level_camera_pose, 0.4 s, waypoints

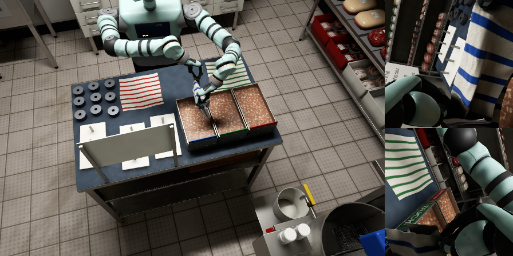R 20 1019 859, 10 92 -37, 97 0 26, 0, tips 15 41 102, 18 52 104, 5 40 105. L 59 1042 718, 10 91 -40, 97 1 25, 0, tips 12 -56 95, 17 -39 100, 1 -54 104. Base. Camera 2075, 0 87 50, 100 0 0
R505755465510592463597500526000t500500500i500500500m500500500 L515760429510591460597501525000t500500500i500500500m500500500 B500500500

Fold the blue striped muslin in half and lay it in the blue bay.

R510756455512589456597499526000t500509496i500492497m500495497 L519761419512587452597501525000t507483486i499512493m502511495
